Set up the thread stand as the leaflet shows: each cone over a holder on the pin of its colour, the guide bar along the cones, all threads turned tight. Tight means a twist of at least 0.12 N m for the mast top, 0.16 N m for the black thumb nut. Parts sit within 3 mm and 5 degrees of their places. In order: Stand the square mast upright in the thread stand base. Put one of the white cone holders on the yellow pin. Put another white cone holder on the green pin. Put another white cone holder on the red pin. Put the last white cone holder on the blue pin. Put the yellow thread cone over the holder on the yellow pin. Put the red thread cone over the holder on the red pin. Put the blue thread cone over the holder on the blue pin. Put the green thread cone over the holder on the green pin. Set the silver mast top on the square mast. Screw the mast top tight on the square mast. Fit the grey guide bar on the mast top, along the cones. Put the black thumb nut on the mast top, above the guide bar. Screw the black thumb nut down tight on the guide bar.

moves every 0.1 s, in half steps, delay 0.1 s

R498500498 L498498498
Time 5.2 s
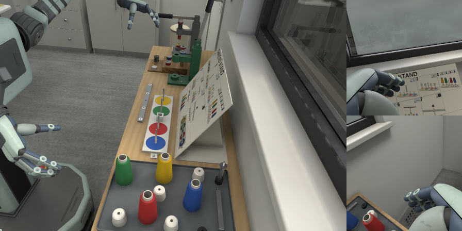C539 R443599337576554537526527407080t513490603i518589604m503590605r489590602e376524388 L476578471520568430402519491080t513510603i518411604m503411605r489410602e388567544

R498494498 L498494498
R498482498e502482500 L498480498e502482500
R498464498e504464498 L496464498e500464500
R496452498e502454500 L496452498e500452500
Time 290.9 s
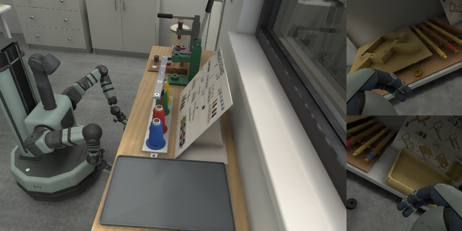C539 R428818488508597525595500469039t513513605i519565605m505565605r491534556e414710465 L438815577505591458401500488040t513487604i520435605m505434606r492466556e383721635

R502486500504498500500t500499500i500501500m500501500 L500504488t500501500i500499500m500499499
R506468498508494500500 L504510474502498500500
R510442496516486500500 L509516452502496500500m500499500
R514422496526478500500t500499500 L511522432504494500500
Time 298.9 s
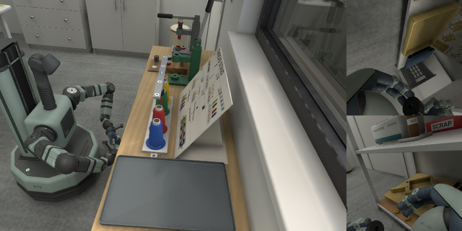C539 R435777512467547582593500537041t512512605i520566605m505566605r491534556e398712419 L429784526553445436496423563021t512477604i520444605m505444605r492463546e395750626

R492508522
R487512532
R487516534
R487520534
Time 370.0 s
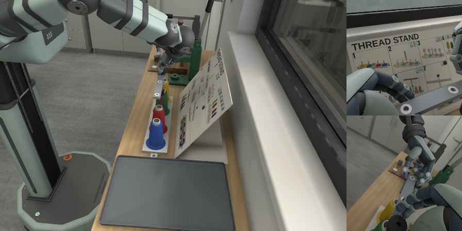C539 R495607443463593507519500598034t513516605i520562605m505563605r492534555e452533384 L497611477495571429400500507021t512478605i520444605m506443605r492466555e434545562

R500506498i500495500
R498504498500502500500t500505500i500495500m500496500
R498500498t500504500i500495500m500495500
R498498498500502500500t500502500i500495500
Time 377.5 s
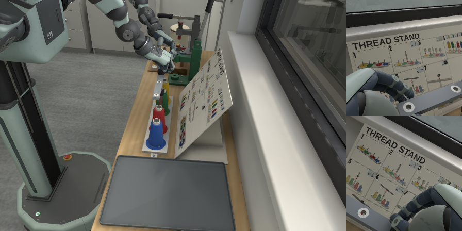C539 R497608445508592537598499481000t522551592i514546602m505551603r492536547e441514392 L497612478495570429400500507022t513478605i520443605m505443605r492466555e435545562

R476498486500520502500t494503501
R478498492500510502500t491504500i498486494m499481490
Rt491507497i497484492m498478488
Rt491508496i497483491m498477487
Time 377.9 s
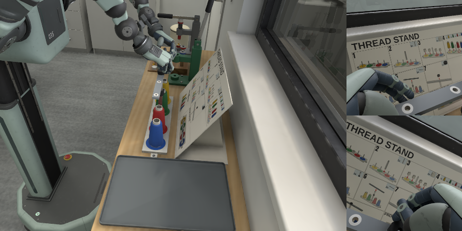C539 R498608444514592536595499468000t528557589i519544602m505549604r492536547e440513397 L497611477495571429400500507022t513478605i520443605m505443605r492466555e434545562

R494498498500500500500i497483491
R492498498t492508495m498477486 Lt500498499
Ri497484491
Rt493508494i496486491
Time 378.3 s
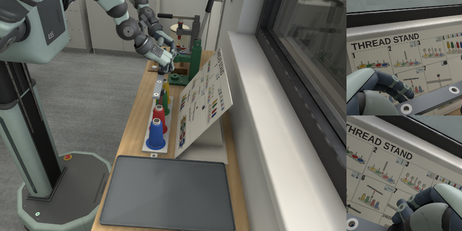C539 R499608444515592536594498467000t528557590i518541602m505544603r492536547e440513397 L497611477495571429400500507022t513478605i520443605m505443605r492466555e434545562

Lt500499500
R494498500500500500500t490473516i499509504m500504502r500498506
Rt489472516i499509504m500505502 L494496498
Rt490473514i498510503m500506502r500499505
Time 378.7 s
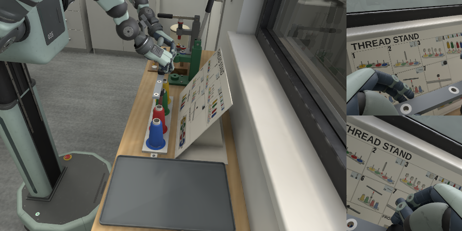C539 R499608444515592536594497467000t530556591i519540601m505543604r492535548e441513398 L497611477495571429400500507021t513477604i520443605m505443605r492466555e434545562

Rt492481507i498507502m500504501r500500504 Lt500501500
R500500498i499504501
Rt492492502i500501500m500499499
Rt490494501i501499500m500498499
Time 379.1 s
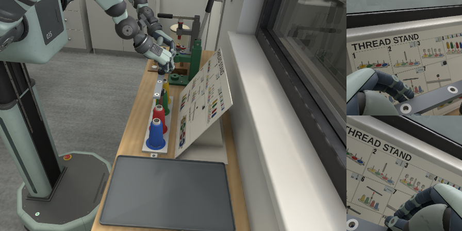C539 R499607444515592536594497467003t523534604i517550605m505550606r492534555e440513398 L497611477495571429400500507022t513477604i520443605m505443605r492466555e434545562

Rt488495501
R496498498500500500500t486495501i501499501m500498500
Rt484495500
R496502494t484496500i501499500
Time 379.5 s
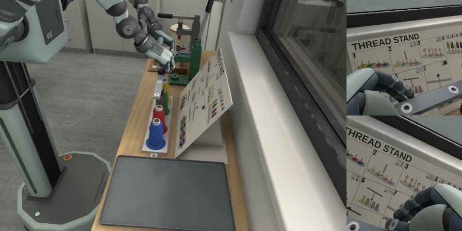C539 R499606444516592537594497467003t518533604i518549605m505548605r492534555e440513398 L497611477495570429400500507022t512478604i520443605m505443605r492466555e435545562

Rt485496499
Rt485497499i501499500
Rt484497499i501499500
Rt484494499i501501500m500503500
R488508488t484490499i501505500m500506500
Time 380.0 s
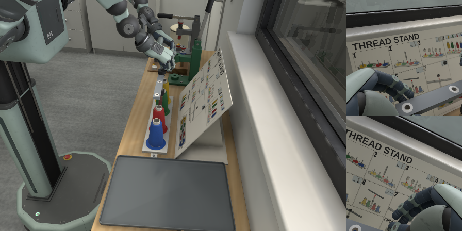C539 R500606445516591537594497466003t514532604i519548605m505547605r492534555e440513398 L497611477495570429400500507022t512478604i520443605m505443605r492466555e435545562

R482512488498498504500t484485498i500509500m500509500
R482514488t484479498i500511500m500511500
R484512488t483471498i500511500m500512500
Rt482467498i500509500m500509500
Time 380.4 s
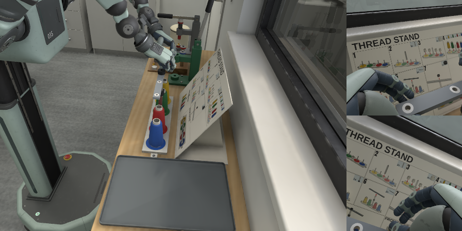C539 R499606445515591538594498467011t515532602i520556605m505555605r492534555e440512397 L497611477495570429400500507022t512478604i520443605m505443605r492466555e435545562

Rt481468497
Rt479472496
Rt500498500m500501500
Rt511512504
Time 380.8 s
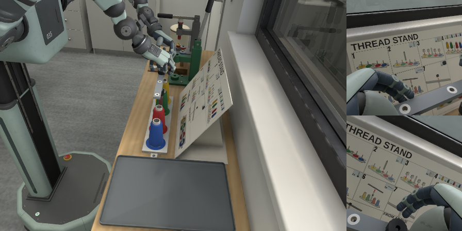C539 R497608443514592537594499467052t498500600i520564605m505564605r492534555e440513397 L497611477495571429400500507022t512478604i520443605m505443605r492466555e435545562

Rt514516504
hold
Rt506506501
hold
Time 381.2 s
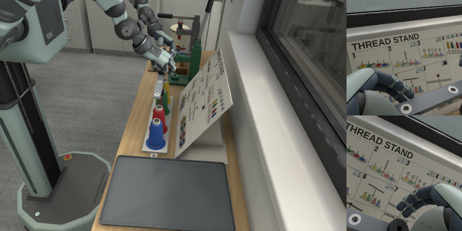C539 R498608444514592536594499467040t509512604i520565605m505565605r492534555e440513397 L497611477495570429400500507022t512478604i520443605m505443605r492466555e435545562

hold
hold
hold
hold
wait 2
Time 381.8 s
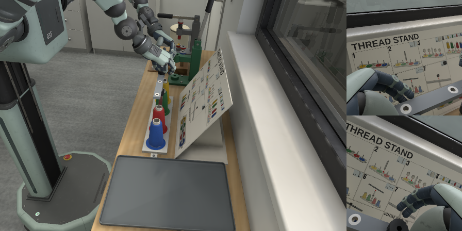C539 R497608444514592536594499467037t512514605i520565605m505565605r492534555e441513397 L497611477495571429400500507022t512478604i520443605m505443605r492466555e435545562

R484500496500480500500
R474500494500456500500
R482498492500438500500
R496498494500424500500
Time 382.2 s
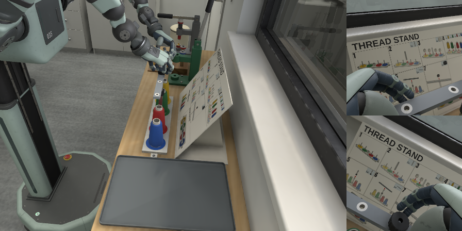C539 R494608444506592538599499488038t512514605i520565605m505565605r492534555e440513391 L497611477495570429400500507022t512478604i520443605m505443605r492466555e435545562

R504498498500412500500
R504498502500406500500
R504498504500402498500
R504498504500402498500m500499500
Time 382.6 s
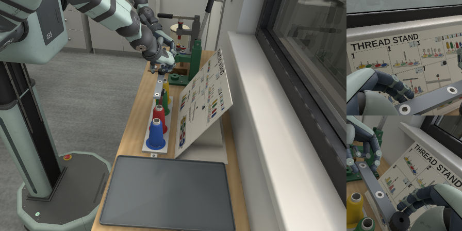C539 R494608443480592533586500551038t512514605i520565605m505565605r492534555e442520375 L497611477495571429400500507022t512478604i520443605m505443605r492466555e435545562

R500498502498416500500
R498498502500436500500
R496500500500462500500
R496500498500484500500
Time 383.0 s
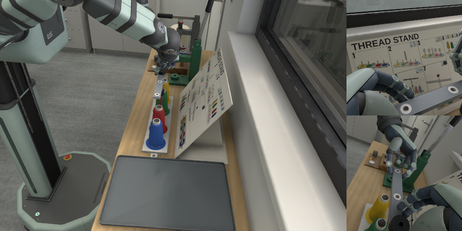C539 R495608444466592518546500589038t512514605i520565605m505564605r492534555e448528378 L497611477495571429400500507022t512478604i520443605m505443605r492466555e434545562

Ri500499500
hold
Rt500501500i500500501m500499500
R500500498500502500500t500505500i500497501m500496500
R504500498500504498500t500508500i500494500m500492500
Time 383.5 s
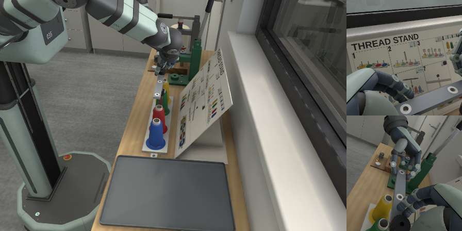C539 R494608443466592516543500590037t512514605i520564605m505564605r492534555e449529379 L497611477495571429400500507022t512478604i520443605m505443605r492466555e434545562

R504502496500506498500t500511500i500490500m500490500
Ri500493500m500490500
Rt500500499i500494500m500500499
R496502498498502500500t500504499i500497499m500497499
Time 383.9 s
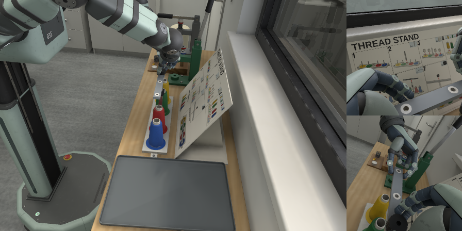C539 R496608443467593517546500589023t512521605i520557606m505558606r492534555e449529379 L497611477495571429400500507022t512478604i520443605m505443605r492466555e434545562

R496502498498512502500t501516496i499492498m500492497r500500499
R496500496500524502500t503526491i498488496m499487496r500500497
R496500494500542500500t504532487i498485495m499484494
R496500494500558500500
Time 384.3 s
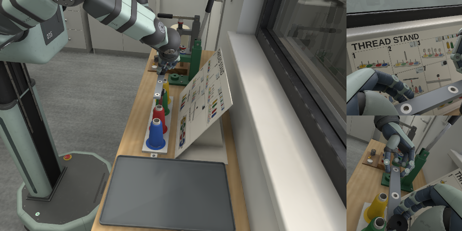C539 R496608444468593520553500585020t512522605i520554605m505557605r492534554e448528378 L497611477495571429400500507022t512478604i520443605m505443605r492466555e434545562

R496500494500556500500t505529488m499483493r500500498
R498500494500544500500r500500498
R502500494500528500500t509527489m499481492r500500498
Li500501500
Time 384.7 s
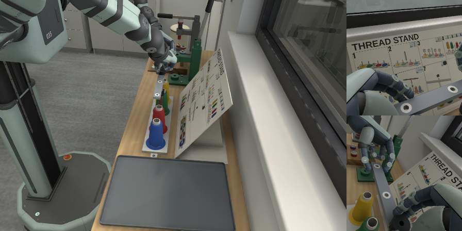C539 R495608444477593530580500560017t508525604i521552605m505559606r492534551e444523375 L497611477495571429400500507023t512478604i520443605m505443605r492466555e435545562

Rt511528488m499480491r500500498 Lm500502500
hold
R498500498500500500500 Li499502500
Rt512528488r500501498
Lm501502499
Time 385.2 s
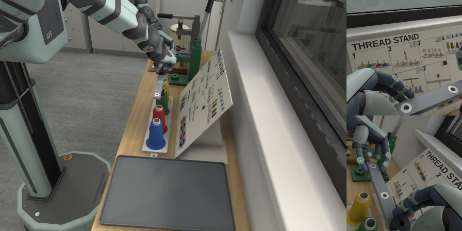C539 R495608444479593531582500557017t508525604i521552605m506559606r492534549e443522375 L497611477495571429400500507022t512478604i520443605m505443606r492466555e435545562

R500500496
Li500501500
R498498498500500500500t513528488r500501499
hold
Lm499501500
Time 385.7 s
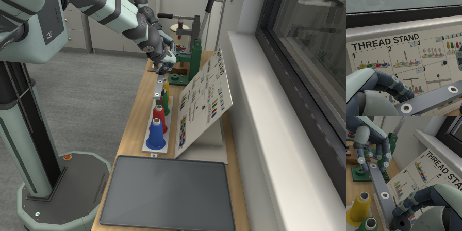C539 R495608444478593531582500557017t509525604i521552605m506559606r492535547e443522375 L497611477495571429400500507022t512478604i520444606m506444605r492466555e435545562

Rt505526488i497488495m499479490
Rt495514493m500484493 Lm499500500
Rt494510495m500485494 Li500499500m500499500
Ri499490496
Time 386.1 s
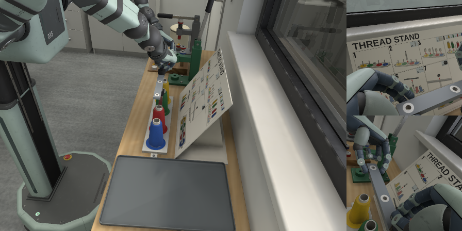C539 R495608445479593531582500557000t522542598i518548604m504553604r492536547e443522375 L497611478495570429400500507021t512478604i520444605m505445605r492466555e434545562

Rt495509495
R496500488500502500500t494504497i500494498m499488495r500500501
R498500484498504500500t492489503i501505501m500499498r500499504
R500500484498504500500t491474505i501515502m500509500r500498507
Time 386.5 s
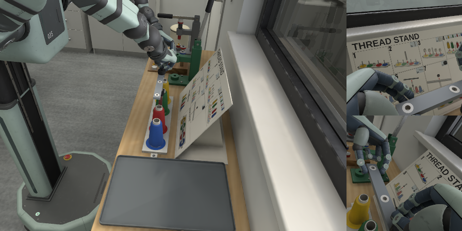C539 R495608445479593531582499557000t522543598i519548604m505554605r492536547e443522375 L497611477495570429400500507022t512478604i520443606m505444605r492466555e435545562

Rt491470506i501517502m501511500r500499506
Rt489466505m500511500r500499505
Rt487470503i500506500m500505500
Rt494487500m500501500r500499502
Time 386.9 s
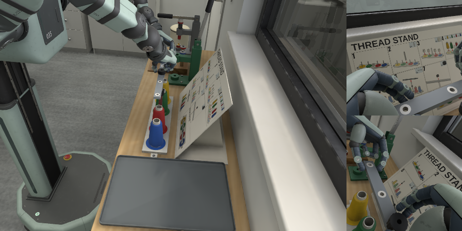C539 R495608443479593531583500555037t514514604i520565606m505565605r492534554e443522375 L497611477495571429400500508022t512478604i520443606m505443605r492466555e435545562

R498498504500500500500t500501500
Rt503507500
Rt502507501i500499500
hold
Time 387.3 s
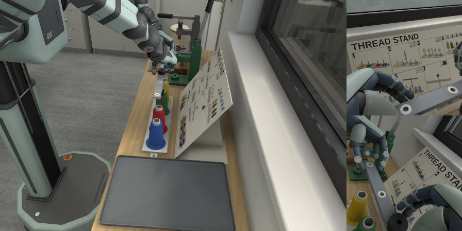C539 R495608443479593531583500555042t512511604i520566606m505565605r492533555e443522375 L497611477495571429400500507022t512478604i520443606m505443605r492466555e434545562

R498498496
hold
hold
hold
R498486496500502500500 Lt500503500i500497500m500497500
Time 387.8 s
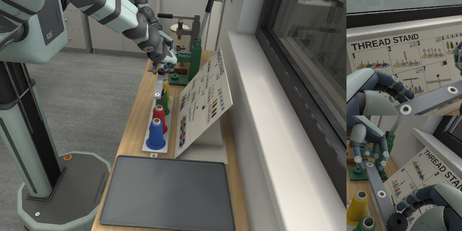C539 R495608443479593531583500555038t512513605i520565606m505565605r492533555e443522375 L497611477495571429400500507022t512478604i520443606m505443605r492466555e434545562

R500474488502504500500 Lt500506500i500494500m500494500
R501468466502506500500 Lt500509500i500491500m500491500
R499472440502512500500t500499500i500502500m500502500 Lt500509500i500492500m500491500
R496488412504520498500t500495500i500505500m500505500 Lm500494500
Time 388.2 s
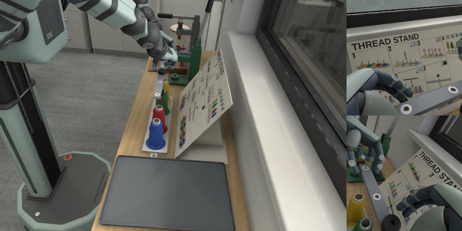C539 R496604440480593532585500553038t512514605i520565606m505565605r492533555e440519372 L497611477495571429400500507032t512483604i520438606m505438605r492466555e434545562

R492506390506528496500i500506500m500506500 L498496498
R490522380508538496500m500504500 L498488502
R490530380510546498500 L498476510502500500500
R490534382510550498500t500499500 L500460526504498498500
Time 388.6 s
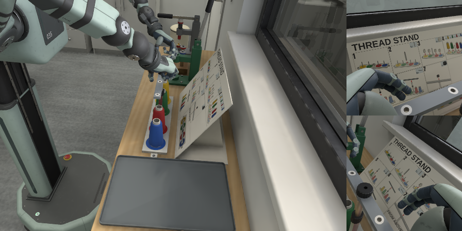C539 R495605419489591539594496534048t512509605i520570606m505570605r492533555e431520357 L497610477495571429400500507044t512489604i520433606m505432605r492466555e434545562

R490536384510550496500 L503444546508494496500t500501500i500498500m500499500
R488538388508544496500 L505438568516492494500t500503500i500496500m500497500
R490538392508536498500e451550441 L504442584522490494500
R492536404506526498500 L506450594524488494500
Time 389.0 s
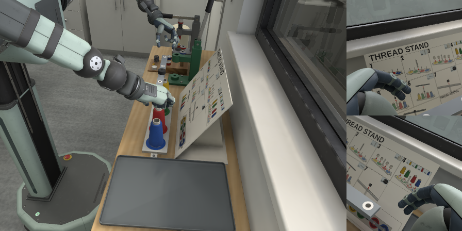C539 R494613394507588547600493499049t512509605i520571606m505570605r492533555e419528342 L498600487499575434400502504046t512490604i520431606m505431605r492466555e425541567

R495530422502518498500 L510460596524488494500
R497518446500510500500 L510472588518492494500
R499510470500504500500 L507480572512494496500
R498504486500502500500 L503488552
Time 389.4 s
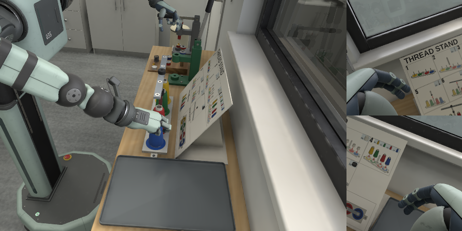C539 R493619377514586548598493484049t512508605i520571606m505570605r492533555e411536334 L500591507508585447400507496050t512492604i520429606m506429605r492466555e414542572

L501492530
L500496514502500500500
hold
hold
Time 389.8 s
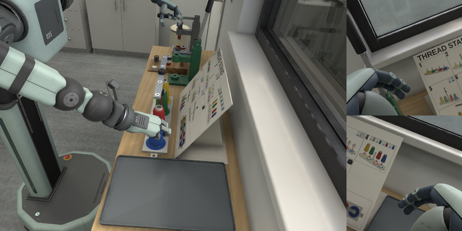C539 R493620375515586548598493483049t512508605i520571606m505570605r492533555e410536333 L501590515509586450400508495050t512492604i520429606m506429605r492466555e411544573

hold
hold
R498498502
R500496502
hold
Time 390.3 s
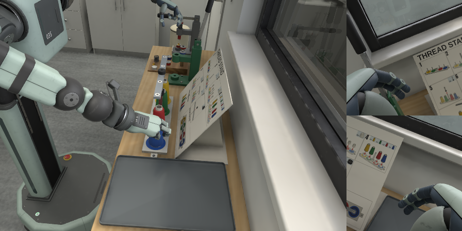C539 R493620375515586548598493483049t512508605i520571606m505570605r492533555e411536333 L501590515509586450400507495050t512492604i520429606m505429605r492466555e412544573

hold
L498498502
hold
L498500500
hold
